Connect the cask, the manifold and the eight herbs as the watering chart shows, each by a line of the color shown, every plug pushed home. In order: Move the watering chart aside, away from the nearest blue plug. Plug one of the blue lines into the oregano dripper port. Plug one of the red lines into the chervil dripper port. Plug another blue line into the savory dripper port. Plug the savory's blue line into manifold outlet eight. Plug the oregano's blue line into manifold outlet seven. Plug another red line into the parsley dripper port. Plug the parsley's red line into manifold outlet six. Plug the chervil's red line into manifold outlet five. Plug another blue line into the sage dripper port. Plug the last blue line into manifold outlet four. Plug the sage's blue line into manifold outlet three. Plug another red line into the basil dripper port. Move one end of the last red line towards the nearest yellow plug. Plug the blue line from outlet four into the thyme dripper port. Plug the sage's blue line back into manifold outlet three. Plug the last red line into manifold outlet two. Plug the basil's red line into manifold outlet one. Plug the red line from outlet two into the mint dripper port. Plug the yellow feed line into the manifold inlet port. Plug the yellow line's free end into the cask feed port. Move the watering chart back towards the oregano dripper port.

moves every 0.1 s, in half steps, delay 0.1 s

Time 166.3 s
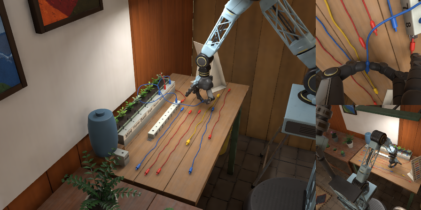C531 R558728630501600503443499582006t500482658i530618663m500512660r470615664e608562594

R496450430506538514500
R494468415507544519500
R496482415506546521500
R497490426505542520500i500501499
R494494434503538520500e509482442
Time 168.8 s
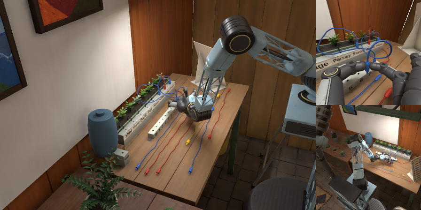C531 R518719621465518592593499536006t500482658i530616664m500512660r470616663e570594525

R482528541518512509500
R488520532509504505500
R496510520
hold
hold
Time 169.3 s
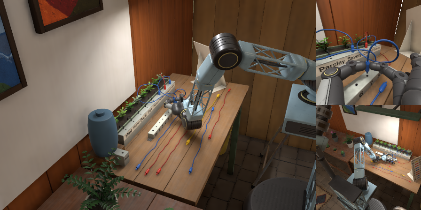C531 R515723628472505596596501528006t500482658i530616664m500512660r470616663e561612528

hold
hold
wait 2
R499506502
R501512504
R501514504
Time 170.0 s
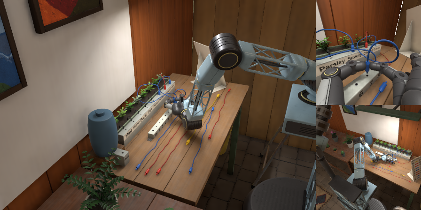C531 R515724628472505596596501528006t500482658i530616664m500512660r470616663e561613528

R499510502
R499508502
R499508504
R499508502
R500508500
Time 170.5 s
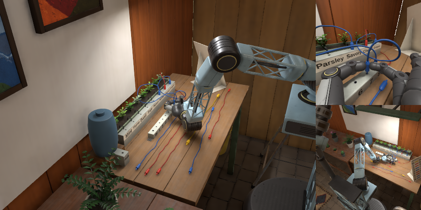C531 R515727629472505596596501528006t500482658i530616664m500512660r470616663e560615529

R501508498
R500510500i500500501m500493496r500499501
Rt500505498i500499501r500498502
Ri500497502m500492496
Ri500497502m500491495r500497503
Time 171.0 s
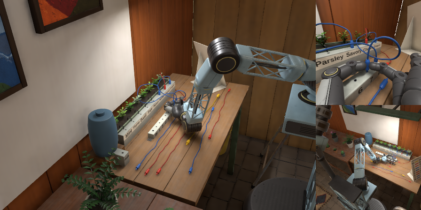C531 R515728629472505596596501528005t500483658i530616664m500511660r470616664e560617529

Rt500506497i500497502m500490494r500497502
Ri500497502m500489494r500496502
hold
Rt500507496i500497502m500488493r500498502
R501500498
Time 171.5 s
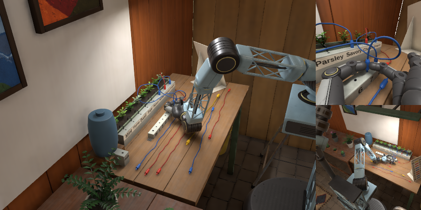C531 R515728629472505596596501528004t500483658i530611667m500511660r470611667e560617529

Rt500508496i500497502m500487492r500497502
R501502498
R501502496t500509495i500497502m500485491r500498501
R501504496i500497502r500497502
R501506498t500510495i500496502m500484490r500497502
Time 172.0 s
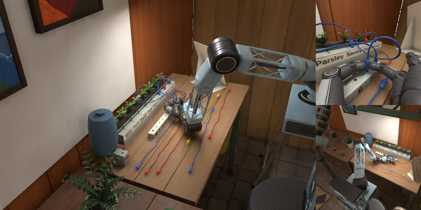C531 R515728629472505596596501528005t500483658i530608669m500511660r470608669e560617529

R500508500
R500508500t500511494i500497502m500482489r500497502
R500506500
Rt500512493i500497502m500481487r500497502
hold
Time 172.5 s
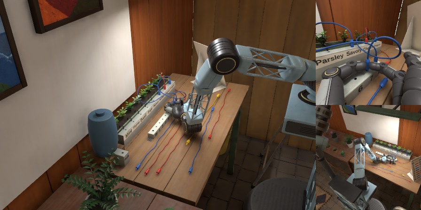C531 R515729629472505596596501528005t500483658i530604672m500511660r470604672e559618529

Ri500496502m500479486r500498501
hold
Rt500513492i500496502m500478485r500498501
hold
Rt500514491i500497501m500477484r500497501
hold
R500508500i500498501r500497501
R500512500r500497501
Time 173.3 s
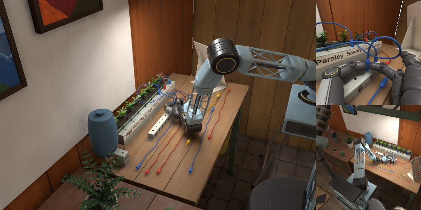C531 R515729629472505596596501528004t500483658i530596675m500511660r470598675e559618529

R500516500
R500520500
R500522500
R500524500
hold
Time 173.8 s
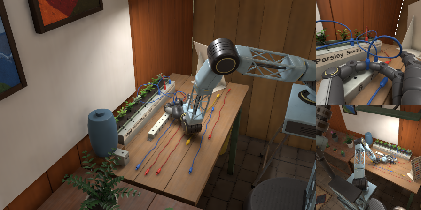C531 R515730629472506596596500528004t500483658i530595676m500511660r470594676e559618530

R502522499
hold
hold
R502520499
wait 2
R502522499
R502524499
hold
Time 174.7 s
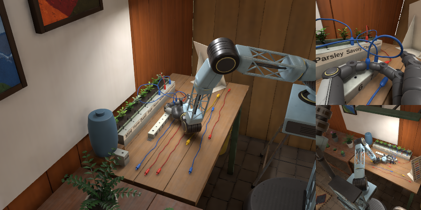C531 R515730629472507596596499528004t500483658i530595676m500511660r470594677e559618530

R502524499
R502524499
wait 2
R502514501t500507496m500488493r500501500
R500506500t500499500m500499500r500501500
R500504500m500501500r500499500
R500502500t500499500r500499500
